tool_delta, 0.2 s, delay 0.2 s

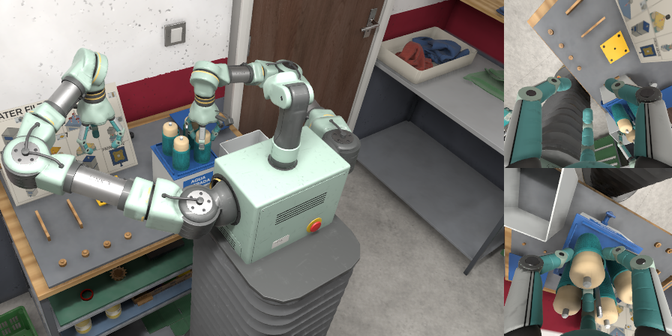R -46 1018 1193, 0 100 0, -87 0 -49, 48, tips 0 -32 146, 28 16 146, -27 16 146. L -316 909 1019, 0 100 0, -49 0 87, 59, tips 0 38 147, 33 -18 146, -33 -19 146. Base. Camera 2065, 7 68 73, 99 -11 0

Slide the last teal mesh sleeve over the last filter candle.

R500501500500500501502t500498500i501501500m499501500 L494525539500500527544t500526500i522487500m478487500 B500500500
